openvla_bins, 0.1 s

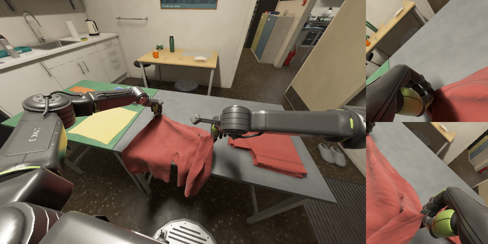R 134 63 522, 0 72 70, 15 -69 71, 0, tips 15 49 120, 23 56 125, 5 57 126, -12 51 122, -28 53 110. L -157 -50 773, 1 72 70, -34 66 -67, 0, tips 18 -47 121, 23 -58 126, 3 -51 123, -12 -50 122, -28 -52 109. Base. Head 15 44. Camera 1332, 0 -72 -69

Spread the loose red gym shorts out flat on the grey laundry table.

130 126 126 128 128 128 0 128 128 128 128 128 128 128 128 128 128 128 128 128 128 128 128 128 128 128 128 128 0 128 128 128 128 128 128 128 128 128 128 128 128 128 128 128 128 128 128 128 128
